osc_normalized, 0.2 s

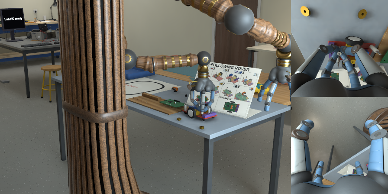R 514 -631 968, 0 0 -100, 0 100 0, 195, tips 0 -110 179, 109 0 179, 0 109 179, -109 0 179. L 476 -182 845, 0 0 -100, -71 70 0, 8, tips 0 13 178, 14 0 178, 0 -15 178, -14 1 178. Base. Camera -1030 -1512 1467, 61 74 -27, 77 -64 -1

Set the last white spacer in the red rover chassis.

[0.000, 0.000, 0.000, 0.000, 0.000, 0.000, -1.00, 0.000, 0.000, 0.000, 0.000, 0.000, 0.000, 0.000, 0.000, 0.000, 0.000, 0.000, 0.000, 0.000, 0.000, 0.000, 0.000, 0.000, 0.000, 1.00, 0.000, 0.038, 0.024, 0.053, 0.008, 0.034, 0.000, -0.059, 0.035, -0.050, -0.003, 0.028, 0.000, 0.000, 0.000]
